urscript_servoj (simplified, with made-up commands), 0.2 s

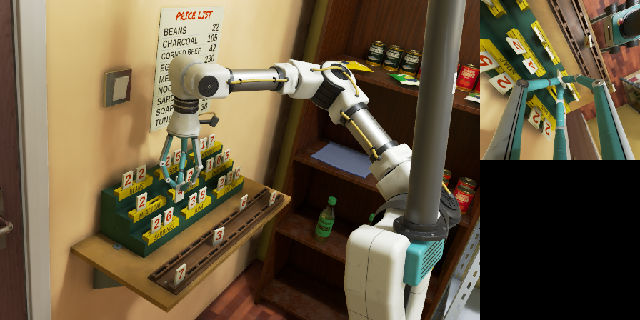R joints 131 15 -100 91 118 -89 -58, 619 34 145, -4 -1 -100, -66 76 2, 1, tips 0 -4 199, 9 6 199, -5 3 199. Torso joints 179. Base. Camera -80 733 711, 54 -72 -43, -74 -65 17
servoj([2.2839, 0.2652, -1.7452, 1.5821, 2.0662, -1.5527, -1.0204])
rq_move(254)
set_thumb([0.000, -0.004, 0.199])
set_index([0.009, 0.006, 0.199])
set_middle([-0.005, 0.003, 0.199])
set_torso([0.179])
set_base([0.000, 0.000, 0.0000])

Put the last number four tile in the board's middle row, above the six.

servoj([2.2587, 0.1092, -1.7254, 1.3368, 2.0656, -1.6067, -1.0896])
rq_move(243)
set_thumb([0.000, 0.008, 0.193])
set_index([-0.008, -0.005, 0.192])
set_middle([0.012, -0.007, 0.191])
set_torso([0.178])
